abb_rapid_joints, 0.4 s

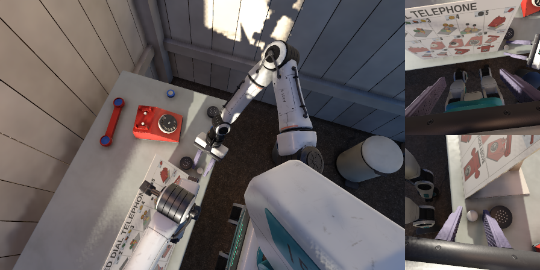R joints -63 114 16 123 104 -14 -48, 331 -224 34, 15 53 -84, 96 -27 0, 48. L joints 111 8 -83 106 -67 94 -80, 303 -33 317, 0 0 -100, 0 -100 0, 128. Torso joints 389. Base. Camera 235 -9 1058, 13 -34 -93, -95 -33 -1
T_ROB_R: MoveAbsJ [-63.4,113.9,15.7,123.0,104.4,-13.7,-48.2], vmax, fine, tool0;
T_ROB_R: g_MoveTo 47.7;
T_ROB_L: MoveAbsJ [111.4,8.0,-82.6,106.1,-66.7,93.6,-79.8], vmax, fine, tool0;
T_ROB_L: g_MoveTo 128.0;
Set_torso [389.2];
Set_base [0.0,0.0,0.0];

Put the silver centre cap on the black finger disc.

T_ROB_R: MoveAbsJ [-66.1,117.5,14.6,120.7,116.4,-9.4,-59.2], vmax, fine, tool0;
T_ROB_L: MoveAbsJ [111.6,8.0,-82.4,105.9,-66.5,93.8,-79.8], vmax, fine, tool0;
Set_torso [387.4];
